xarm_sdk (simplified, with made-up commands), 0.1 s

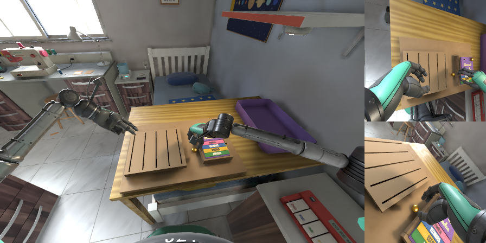R 452 -77 88, 0 0 -100, 86 50 0, 32, tips 15 23 124, 24 70 125, 7 70 125, -10 40 66, -22 39 59. L 451 193 188, -38 -81 -45, -67 -9 73, 21, tips 11 -37 124, 21 -80 125, 4 -67 125, -10 -40 66, -22 -39 59. Base. Head -2 41. Camera 103 -2 558, 73 -2 -69, -3 -100 0
right.set_servo_cartesian([452.2, -76.8, 87.7, -179.8, -0.1, 120.1])
right.set_gripper_position(287)
right.move_thumb(15.2, 22.9, 124.2)
right.move_index(23.9, 70.3, 125.4)
right.move_middle(6.7, 70.3, 124.8)
right.move_ring(-9.7, 40.2, 66.0)
right.move_little(-21.6, 39.2, 59.2)
left.set_servo_cartesian([451.1, 193.1, 188.1, 121.7, -30.6, -42.5])
left.set_gripper_position(188)
left.move_thumb(11.2, -37.1, 124.5)
left.move_index(21.0, -80.2, 125.4)
left.move_middle(3.8, -66.5, 125.4)
left.move_ring(-9.8, -39.9, 65.9)
left.move_little(-21.5, -38.6, 59.3)
base.move(0.0, 0.0, 0.0)
head.move(-1.7, 40.8)

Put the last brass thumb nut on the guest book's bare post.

right.set_servo_cartesian([452.3, -76.8, 85.3, -179.8, -0.1, 120.1])
right.set_gripper_position(285)
right.move_thumb(15.2, 23.1, 124.2)
right.move_index(23.9, 70.8, 125.4)
right.move_middle(6.7, 70.3, 124.9)
right.move_ring(-9.7, 39.7, 65.7)
right.move_little(-21.6, 39.5, 58.4)
left.set_servo_cartesian([451.2, 193.2, 188.0, 121.7, -30.6, -42.5])
left.move_thumb(11.1, -37.1, 124.5)
left.move_index(20.3, -79.8, 125.4)
left.move_middle(3.8, -66.5, 125.5)
left.move_ring(-9.8, -40.0, 65.9)
left.move_little(-21.1, -38.6, 60.0)
base.move(0.0, 0.1, 0.0)
